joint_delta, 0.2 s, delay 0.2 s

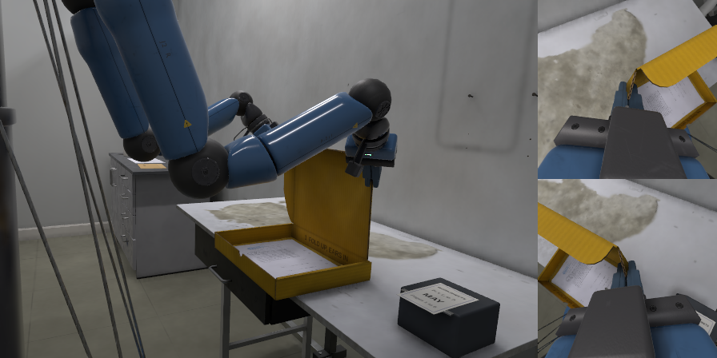R joints 9 14 105 32 -87 -41, 610 -185 962, 53 44 -72, 63 -77 -1, 6. L joints 8 15 104 32 -87 -41, 615 176 962, 52 -45 -73, -65 -76 1, 6. Torso joints 684. Base. Camera -4 -827 1087, 48 86 -15, 88 -48 4

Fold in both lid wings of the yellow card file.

R439454562367570684494 L440456561366566683494 B500500500
